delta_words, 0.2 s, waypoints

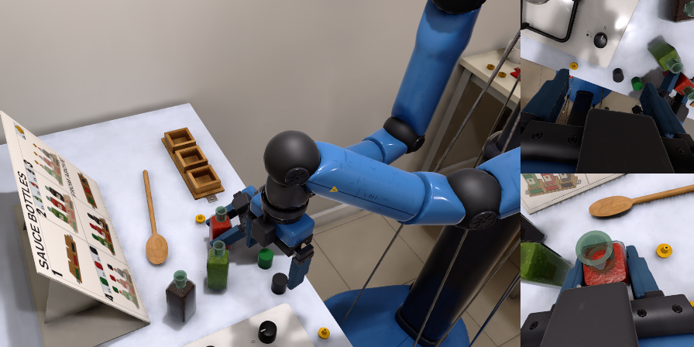R -27 826 671, -77 61 -18, -23 0 97, 48. L 78 652 482, 0 100 0, -65 0 76, 94. Base. Camera 876, 6 69 72, 100 -8 0

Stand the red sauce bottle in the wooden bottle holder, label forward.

R left 10 up 55 away 33 tipaway 0 close 10 L right 0
